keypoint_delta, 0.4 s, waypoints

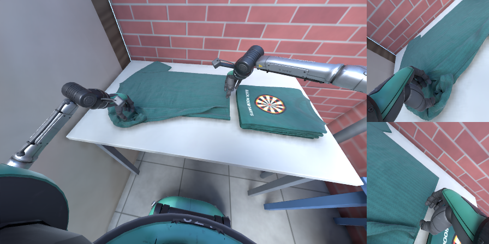R 207 398 482, -2 100 -8, 18 8 98, 41, tips 15 19 124, 21 74 125, 4 75 125, -13 75 121, -28 77 109. L -264 418 369, 0 100 0, -19 0 -98, 34, tips 13 -22 125, 23 -71 125, 3 -71 125, -12 -71 122, -28 -73 109. Base. Head 10 45. Camera 1272, -2 80 60, 100 2 0

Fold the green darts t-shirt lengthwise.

R500500500499500496501500505t500499500m500500500l500500500 L501520492501500505498499497t501499500i499500500m501501500r500501500l500500500 B500500500
